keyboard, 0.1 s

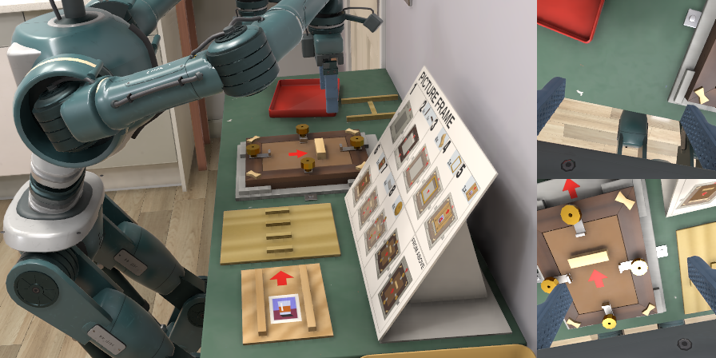R 75 476 1218, 0 100 0, 2 0 -100, 110. L -64 508 1497, 0 100 0, 3 0 -100, 110. Base. Camera 662, -4 47 88, 100 8 0

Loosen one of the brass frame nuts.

R> a4 f7 s1 e2 x40 L> w10
